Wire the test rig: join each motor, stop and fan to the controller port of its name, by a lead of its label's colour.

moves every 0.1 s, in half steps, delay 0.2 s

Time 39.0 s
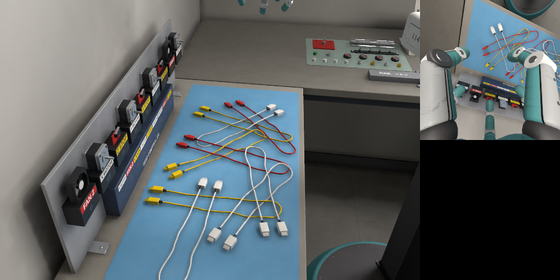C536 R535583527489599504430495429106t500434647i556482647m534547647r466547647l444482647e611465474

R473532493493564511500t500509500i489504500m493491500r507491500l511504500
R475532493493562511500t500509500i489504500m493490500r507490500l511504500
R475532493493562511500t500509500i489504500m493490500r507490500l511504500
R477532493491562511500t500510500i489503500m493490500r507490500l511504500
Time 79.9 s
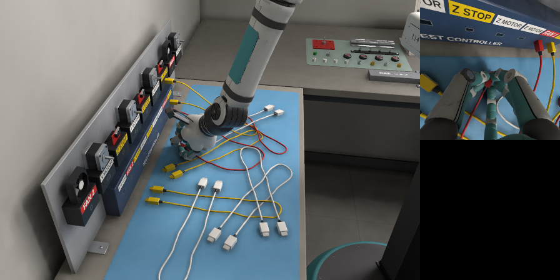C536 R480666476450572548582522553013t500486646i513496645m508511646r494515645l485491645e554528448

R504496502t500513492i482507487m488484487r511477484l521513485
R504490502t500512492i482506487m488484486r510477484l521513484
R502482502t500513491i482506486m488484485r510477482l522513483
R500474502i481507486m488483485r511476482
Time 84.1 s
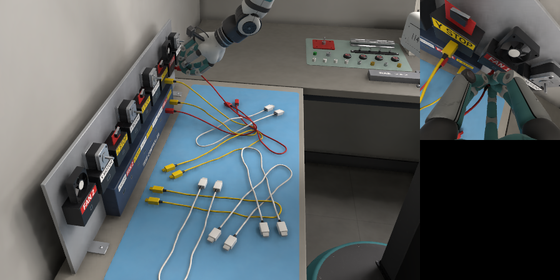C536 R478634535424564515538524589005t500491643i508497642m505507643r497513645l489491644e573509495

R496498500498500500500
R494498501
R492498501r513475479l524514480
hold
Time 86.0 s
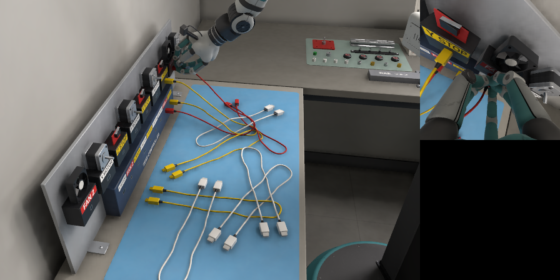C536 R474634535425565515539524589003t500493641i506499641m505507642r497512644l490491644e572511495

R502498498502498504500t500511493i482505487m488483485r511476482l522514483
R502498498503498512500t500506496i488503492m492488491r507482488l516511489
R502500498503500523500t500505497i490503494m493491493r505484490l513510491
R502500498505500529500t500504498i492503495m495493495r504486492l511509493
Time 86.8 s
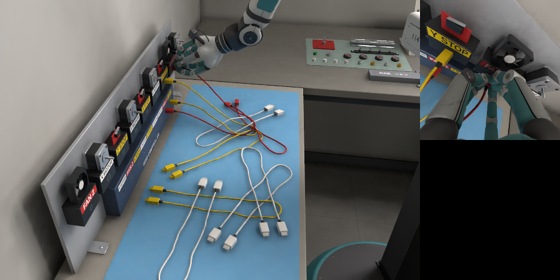C536 R474633535414548516533528590007t500490644i509497643m506507643r497514645l488491645e571515498

R517494496t500498501i502500501m501502501r498500500l499502500
R523492497t500494501i506498501m503505501r495501499l496502500
R529486493t500495502i506498502m503505502r496500500l497502501
R544476487498500498500t500492502i509498502m505507502r494503501l493501501
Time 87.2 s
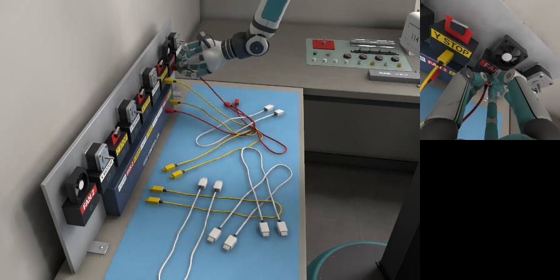C536 R476633535409537517529530591011t500488644i510496643m507509644r495516646l486490646e571518499

R558470472497496494500t500491501i510497502m506508502r493505501l491500501
R562470437493488487500t500489501i511497501m507509501r492507501l490499500
R554476400490478483500
R531492373490466479500m503504500
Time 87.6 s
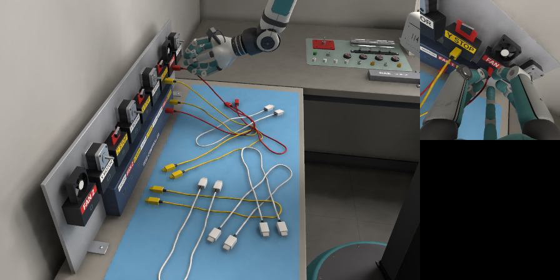C536 R485629532410540516529531591026t500478646i519494646m512517646r488518646l480492646e575510499

R506510362492456479500
R488524364497450477500
R475534366501448478500
R467540367506448481500
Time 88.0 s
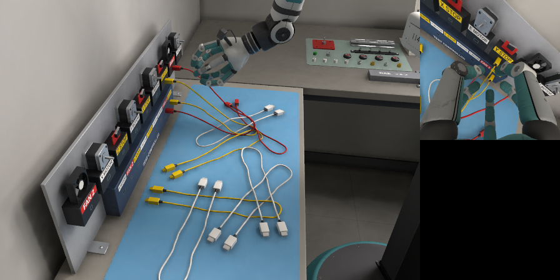C536 R492627506415552493513533593041t500471647i527491646m517523646r483523647l473491646e576500492

R463548371512448481500
R460552377516450486500
R459558383515454490500
R463562399513464491500
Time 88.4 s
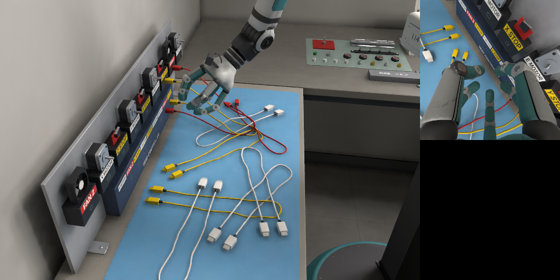C536 R484638474435567464478528593042t500471647i527491646m517523646r483523647l473491646e566507479

R469562420511472495500
R480556447506482499500
R489548471504490500500
R497526490
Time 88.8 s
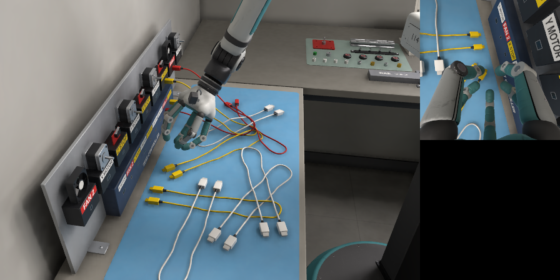C536 R477651455448573456458522588042t500471647i527491646m517523646r483523647l473491646e560516471

R500506498500500500500
hold
R502498500
hold
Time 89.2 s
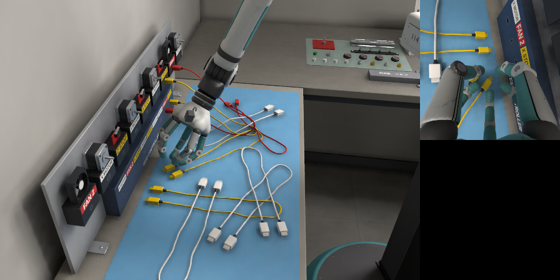C536 R475657451450574455454521586042t500471647i527491646m517523646r483523647l473491646e557523469

hold
R502498502
R502498504
hold
hold
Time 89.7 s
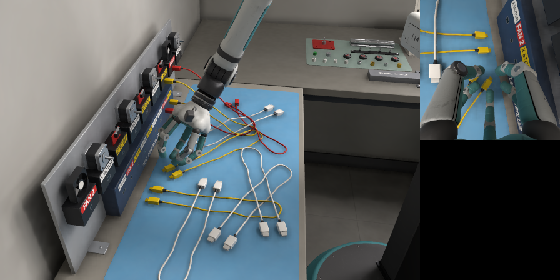C536 R475657451450574455454521586042t500471647i527491646m517523646r483523647l473491646e557523469

hold
R494508503500492500500
R487518505500486500500
R491522505500490500500
R498522502
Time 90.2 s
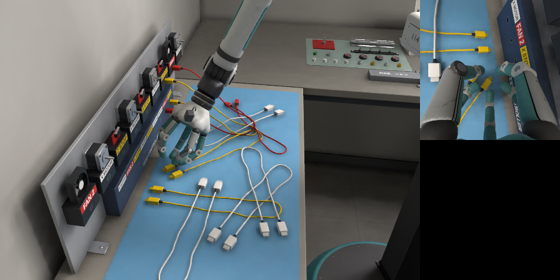C536 R474658452451574454452521585042t500471647i527491646m517523646r483523647l473491646e557524470

R502520500
R504516500t500502500i499500500m499499500r502498500l501500500
R504510500t500506500i496501500m497496500r504495500l504501500
R504508502t500509499i493502500m495493500r505493500l507503500
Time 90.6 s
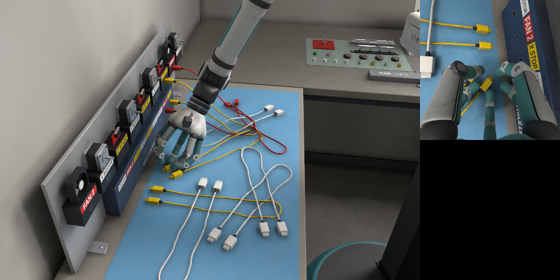C536 R473664452453574452448521583041t500471647i527491646m517523646r483523647l473491646e556531471

R504506502t500511500i490503500m494492500r505492500l509504501
R504506500t500505500i489503500m493491500r502495500l509505501
R504504500t500505500i495501500m497496500r498500500l496501500
R504504500t500504500i495502500m497496500
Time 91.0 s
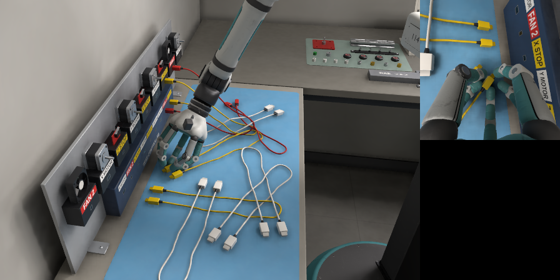C536 R473665453453574452448521583026t500480646i521493647m513518647r489518647l480491646e556532471

R504506502t500505497i494502496m496494496r503491496l508506496
R506506503t500511493i484506489m490486489r509482490l519510491
R506504503t500517488i476508481m485479480r514475482l527514482
Ri480507484m486482483
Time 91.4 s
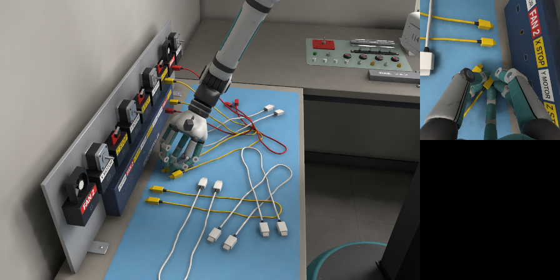C536 R474666453453574452448521583015t500486646i514495646m508511646r492516645l483491645e556532472

R502494498t500514490i479507484m485481482r512475481l525515480
R504490498r511476481
R502482500m486481482
R502474500
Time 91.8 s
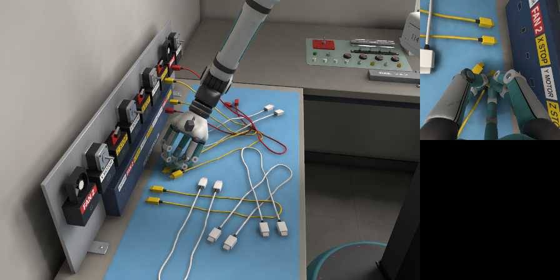C536 R474666453453574452448521583005t500491642i508498641m506508643r497513644l489491644e556532472

R502470500
R502470500
R502482500
hold
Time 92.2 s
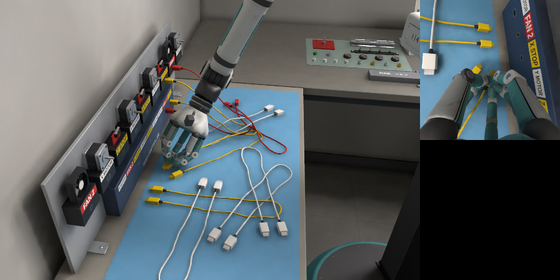C536 R474662453453574452448521583005t500491642i508498641m506508643r497513644l489491644e556528472

R502498500
hold
R502494500498502502500
R503476506494520503500
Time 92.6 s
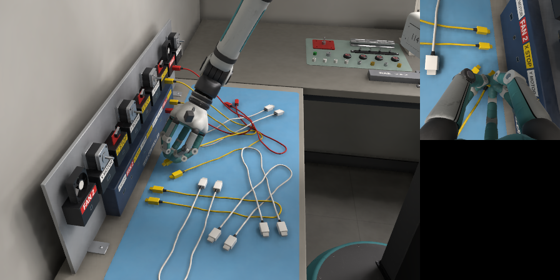C536 R474660454453574452448521583005t500491642i508498641m506508643r497513644l489491644e557527472

R505460513487538505500
R506462519487550507500
R505478523489554507500
R505488525493552505500
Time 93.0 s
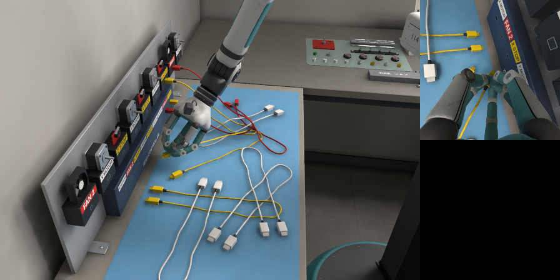C536 R474654456443570458464525590005t500491642i508498641m506508643r497513644l489491644e558522471

R501494526497552506500
R499498526502552504500
R495504528504550502500
R491508529506548503500
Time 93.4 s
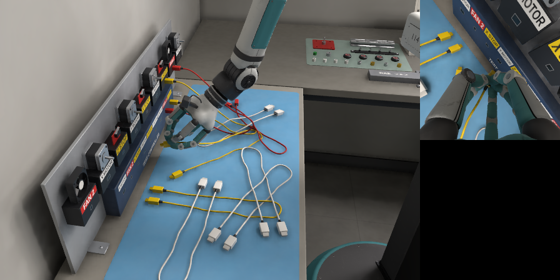C536 R474652462428566481500528596005t500491642i508498641m506508643r497513644l489491644e559517468

R485518526504540502500
R475524523504528502500
R478518516502516500500
R491506507
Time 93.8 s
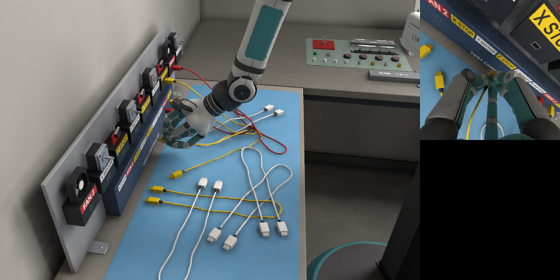C536 R471655468425565506529526592005t500491642i508498641m506508643r497513644l489491644e557519461

hold
hold
hold
hold
